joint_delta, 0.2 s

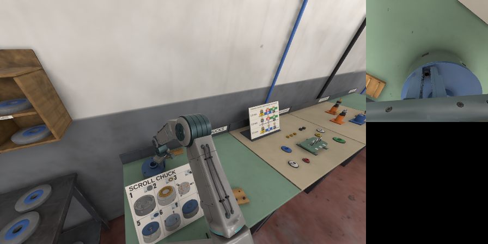R joints -16 43 13 95 -13 43 -23, 559 236 90, 0 0 -100, -85 53 0, 12. Torso joints 600. Base. Camera 13 144 773, 85 -6 -53, -7 -100 0

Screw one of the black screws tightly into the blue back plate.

R446492424503574493744488
